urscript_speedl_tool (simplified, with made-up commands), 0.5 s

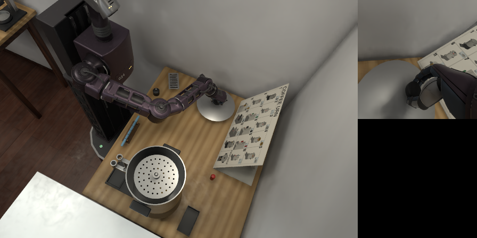R 258 1103 692, 0 100 0, 100 0 8, 30, tips 13 16 105, 20 59 105, 6 58 106, -8 33 51, -18 33 46. Base. Camera 1152, 4 88 47, 100 -5 0

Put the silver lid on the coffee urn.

speedl(in_tool([-0.001, -0.001, -0.031, 0.00, 0.00, 0.00]), a=5)
rq_move(208)
set_thumb([0.001, 0.014, -0.008])
set_index([-0.001, -0.009, -0.002])
set_middle([0.000, -0.007, -0.005])
set_ring([0.000, 0.002, -0.004])
set_little([-0.001, 0.002, -0.004])
set_base([0.000, 0.000, 0.000])
